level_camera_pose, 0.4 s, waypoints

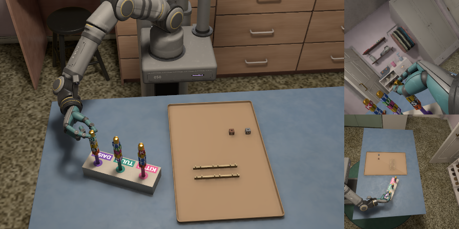R -226 837 751, 85 5 -53, -53 0 -85, 5, tips 12 27 105, 13 52 106, 6 36 62. Base. Camera 1852, 0 71 70, 100 0 0
R444709438585505447447500415005t500500500i500500500m500500500 B500500500

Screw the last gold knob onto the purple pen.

R445709438529505404404500471002t500503499i500498499m500500499 B500501500
